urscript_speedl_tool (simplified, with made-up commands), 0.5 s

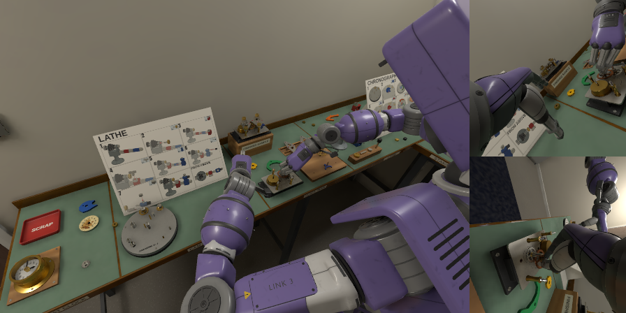R 198 654 643, -47 82 33, -60 -2 -80, 0, tips 15 37 124, 16 57 125, 6 44 71, -10 40 63. L 32 595 575, -2 89 46, -9 45 -89, 96, tips 15 12 123, 24 -105 124, 6 -106 125, -10 -40 66. Base. Camera 713, 0 67 74, 100 0 0

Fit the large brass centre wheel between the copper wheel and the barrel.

right: speedl(in_tool([0.000, 0.000, 0.000, 0.00, 0.00, 0.00]), a=5)
right: rq_move(237)
right: set_thumb([0.000, -0.009, 0.000])
right: set_index([-0.002, 0.007, 0.000])
right: set_middle([0.000, 0.000, 0.006])
right: set_ring([0.000, 0.000, 0.004])
left: speedl(in_tool([0.000, 0.000, 0.000, 0.00, 0.00, 0.00]), a=5)
left: rq_move(0)
left: set_thumb([0.000, 0.000, 0.000])
left: set_index([0.000, 0.000, 0.000])
left: set_middle([0.000, 0.000, 0.000])
left: set_ring([0.000, 0.000, 0.000])
set_base([0.000, 0.000, 0.000])
